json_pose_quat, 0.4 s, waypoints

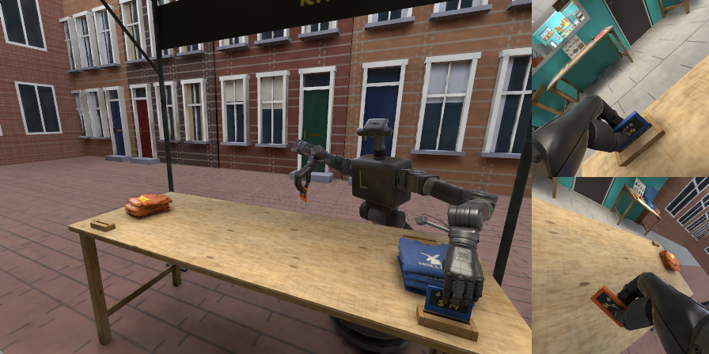R 487 -139 183, 0 0 -100, 99 -16 0, 0, tips 15 37 124, 21 54 125, 3 51 125, -12 49 121, -27 50 109. L 609 620 91, 6 0 -100, -90 -44 -5, 1, tips 14 -38 125, 20 -54 126, 4 -53 125, -13 -50 121, -27 -51 108. Base. Camera 1307 852 545, -50 -84 -22, -86 51 0
{"right": {"position": [0.487, -0.139, 0.183], "rotation": [0.001, 0.762, 0.648, -0.001], "gripper": 0.000, "thumb": [0.015, 0.037, 0.124], "index": [0.021, 0.054, 0.125], "middle": [0.003, 0.051, 0.125], "ring": [-0.012, 0.049, 0.121], "little": [-0.027, 0.050, 0.109]}, "left": {"position": [0.609, 0.620, 0.091], "rotation": [0.017, -0.848, 0.529, -0.023], "gripper": 0.001, "thumb": [0.014, -0.038, 0.125], "index": [0.020, -0.054, 0.126], "middle": [0.004, -0.053, 0.125], "ring": [-0.013, -0.050, 0.121], "little": [-0.027, -0.051, 0.108]}, "base": [0.000, 0.000, 0.000]}

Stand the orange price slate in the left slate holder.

{"right": {"thumb": [0.014, 0.060, 0.115], "index": [0.020, 0.044, 0.121], "middle": [0.005, 0.042, 0.120], "ring": [-0.012, 0.047, 0.120], "little": [-0.027, 0.049, 0.109]}, "left": {"position": [0.609, 0.619, 0.086], "gripper": 0.000, "thumb": [0.017, -0.063, 0.115], "index": [0.019, -0.035, 0.119], "middle": [0.004, -0.050, 0.123], "ring": [-0.012, -0.047, 0.120]}}
